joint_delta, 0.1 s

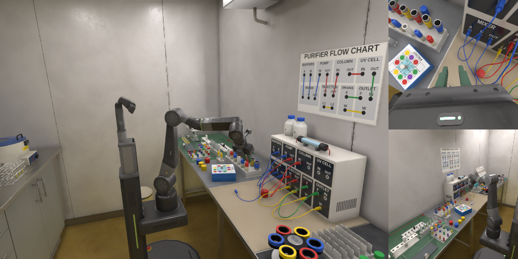R joints 32 19 68 28 78 -64, 519 -237 190, 45 26 -85, 49 -87 0, 26. Torso joints 306. Base. Camera -121 -1365 683, 27 94 -23, 96 -29 -4

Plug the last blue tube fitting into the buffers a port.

R541517488523592331500 B500500500
